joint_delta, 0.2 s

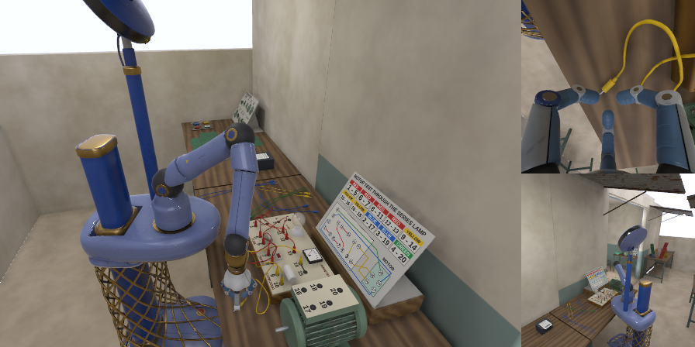R joints 4 49 -41 127 70 32 -74, 328 -231 46, 0 0 -100, 89 -46 0, 27, tips 0 -22 133, 18 11 132, -19 11 132. Torso joints 585. Base. Camera 422 -904 909, -3 88 -48, 100 3 1

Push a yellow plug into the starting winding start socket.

R499500500500500500502501t500500499i501500500m499500500 B500500500
